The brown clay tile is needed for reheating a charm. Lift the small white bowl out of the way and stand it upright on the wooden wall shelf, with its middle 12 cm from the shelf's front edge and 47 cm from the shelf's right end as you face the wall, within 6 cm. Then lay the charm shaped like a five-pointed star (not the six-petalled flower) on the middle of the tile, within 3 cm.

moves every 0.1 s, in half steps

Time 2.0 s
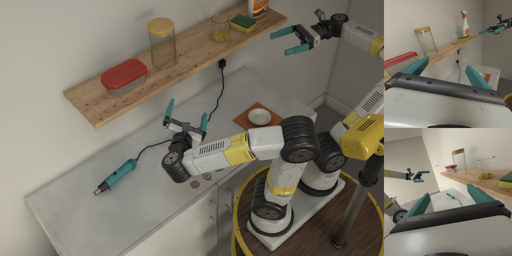C547 R575745590407507465465501594110e680739536 L488745503510509599589543487110e564709433

R500498497500500500460 L500500497
R502514499506498501460
R504536499514494499460
R506556501524492498500
R507570502532490498460
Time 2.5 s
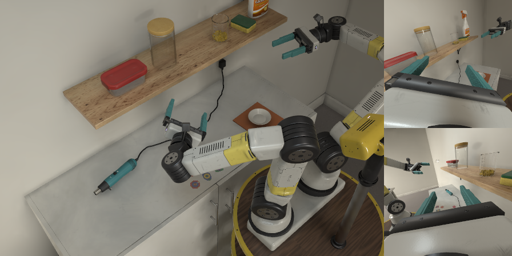C547 R576754590408513462461489591070e681741539 L488745503510510599589543487110e564709433

R508578504535488495460
R508580501535488495460
R507578502536488497466
R507576502536488497500
R507574502535488495500
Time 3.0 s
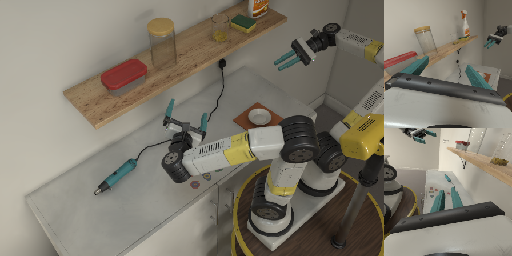C547 R578776592414529458450462578020e683748546 L488745503510510599589543487110e564709433

R508574504535488495500
R508574504535488495500
R508572504536488497500
R507572505536490497500
R507572505535490495500
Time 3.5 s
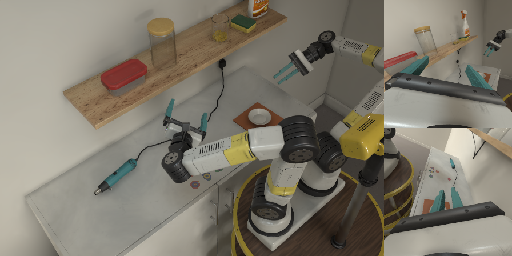C547 R580797594419545462441442556020e685753549 L488745503510510599589543487110e564709433

R508572504535488495500
R508572507536488497500e512524508
R508572507536488497500
R508572507535488495500
R508572507535488495500
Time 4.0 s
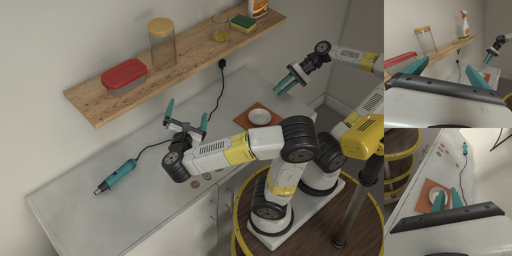C547 R582817596426560469433431527020e688759551 L488745503510510599589543487110e564709433

R508574507536488497500
R508576507534490498500
R506576508533490497500
R506570508533490497500
R506562508530490496500
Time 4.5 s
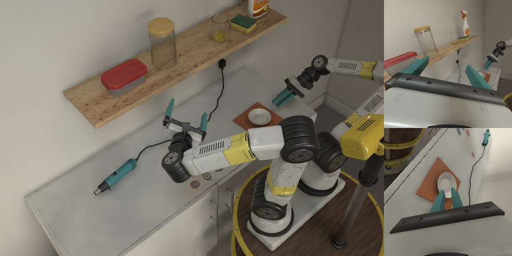C547 R584838599430569482430429497020e690765552 L488745503510510599589543487110e564709433

R507552505523492497500
R504538502517494499500
R503522500512498498500
hold
R500500497
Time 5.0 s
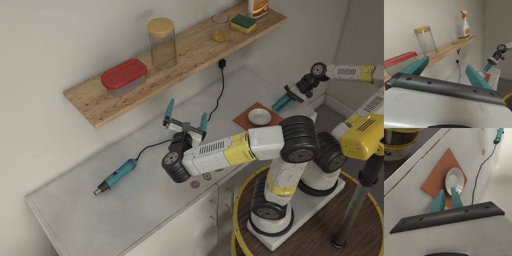C547 R585845600432572488429430487020e692767552 L488745503510510599589543487110e564709433

hold
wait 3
R502496496
hold
hold
hold
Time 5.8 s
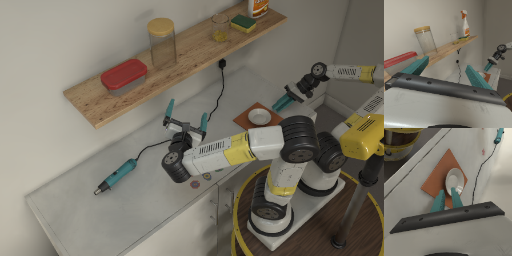C547 R585845600432572488429431487020e692767551 L488745503510510599589543487110e564709433

R487516493
R474534487
R473536488
R475528492
R481518492
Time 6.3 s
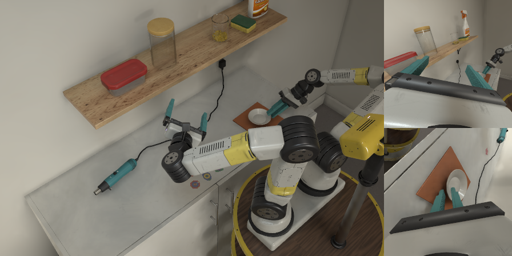C547 R579853598432572487429430487020e689769557 L488745503510510599589543487110e564709433

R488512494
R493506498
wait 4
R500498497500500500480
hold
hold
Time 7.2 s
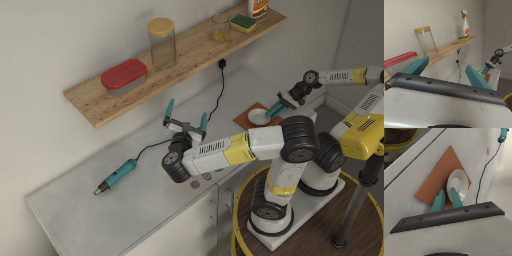C547 R577854598432572487429431487013e688769558 L488745503510510599589543487110e564709433

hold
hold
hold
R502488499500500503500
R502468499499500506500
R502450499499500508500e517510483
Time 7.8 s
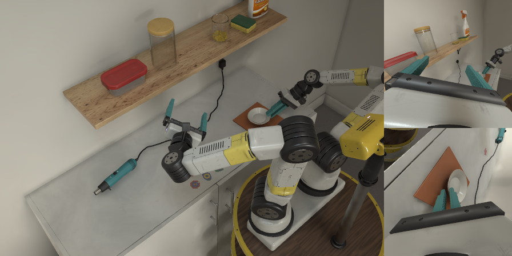C547 R578851598430570487431429487012e689770557 L488745503510510599589543487110e564709433

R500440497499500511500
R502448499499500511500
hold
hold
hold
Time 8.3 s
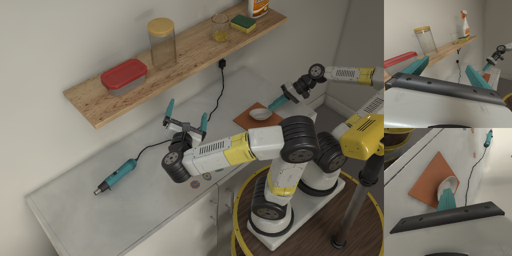C547 R578842598426566487435425488000e693771553 L488745503510510599589543487110e564709433

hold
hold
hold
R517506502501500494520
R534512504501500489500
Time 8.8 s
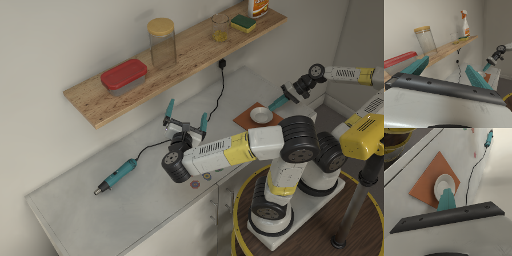C547 R579843598427567487434426488000e693771553 L488745503510510599589543487110e564709433

R535512505503500488500
R529510505502500490500
R517506502
hold
R500498497
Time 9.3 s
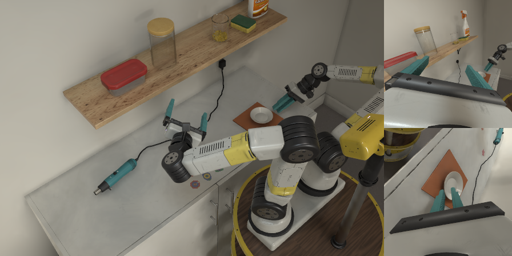C547 R585845599432572487429430487020e692768551 L488745503510510599589543487110e564709433

hold
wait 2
R497518505
R490536510
R483536504
R478528495
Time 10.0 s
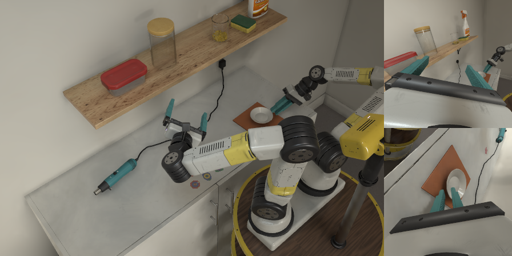C547 R583851601431572487430430487020e691771555 L488745503510510599589543487110e564709433

R479520493
R485514494
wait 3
R499500498500500500480
hold
hold
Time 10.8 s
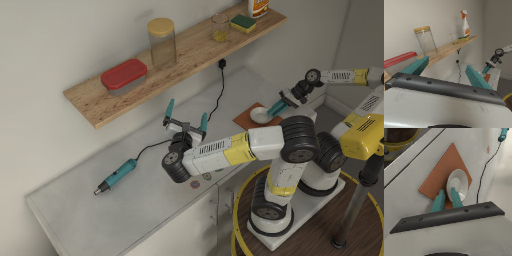C547 R580854600432572487429430487020e690772558 L488745503510509599589543487110e564709433

hold
hold
hold
R502488499501500502500
R502468499501500504500
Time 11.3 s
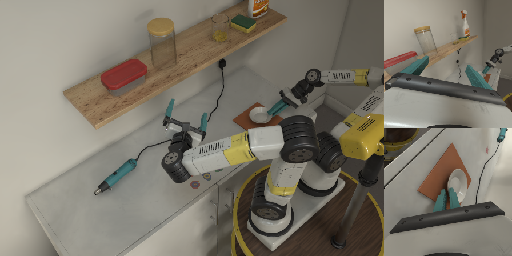C547 R580853600431571487430429487011e690772557 L488745503510510599589543487110e564709433

R503450498499500508500
R502440496497500512500
R500448497496500511500
hold
R499492498
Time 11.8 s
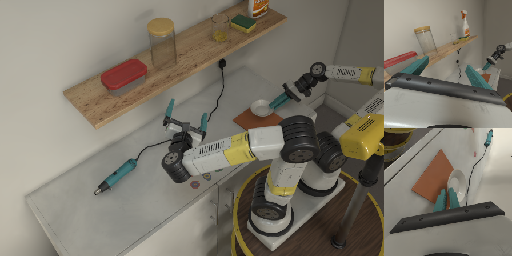C547 R580842600426566486435425488011e693772553 L488745503510510599589543487110e564709433

R499498498501500502500
R500498497
hold
R498484494500502500500
R492458486500506500500
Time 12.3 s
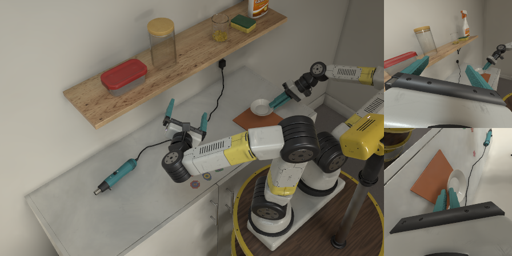C547 R580840600426566487435425489011e693771553 L488745503510510599589543487110e564709433

R483432475500510500500
R476414470500514500500
R471404467500514503500e491436453
R467402465500516503500e488438450
R464406462498516501500e483436447
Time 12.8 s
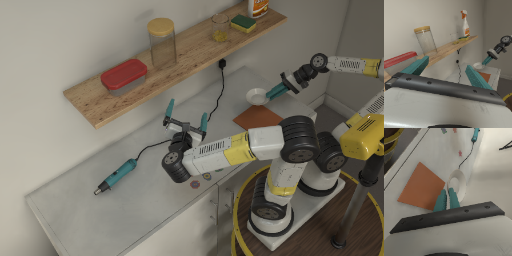C547 R572816592425566498434425498011e690753541 L488745503510510599589543487110e564709433

R462408462498518501500e476434445
R460408460500518503500e474436442
R459408458501518502500e471440438
R460408460501518502500
R460410460500516503500
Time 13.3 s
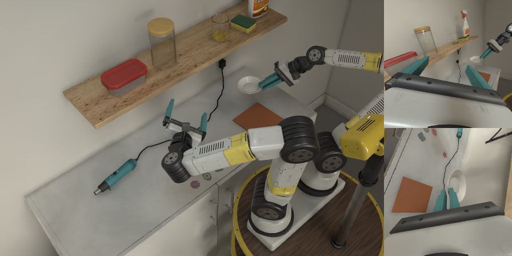C547 R561791582426566511434425509011e681735523 L488745503510509599589543487110e564709433

R459410461500516503500
R458408460500518503500
R459408458500518503500e466466445
R461410457501516502500e470472453
R460408460501516502500e465474456
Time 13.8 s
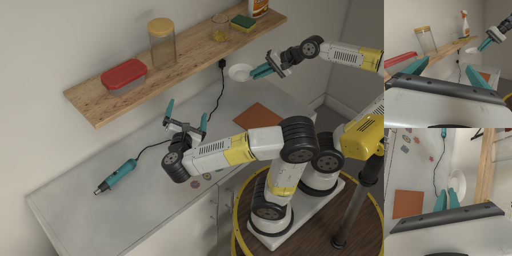C547 R549767571429566524437425520011e671724507 L488745503510509599589543487110e564709433

R460408460500518503500e463474460
R456410464500518503500e457474468
R448414473501518502500e447470481
R437426492500516500500
R424444517501512502500
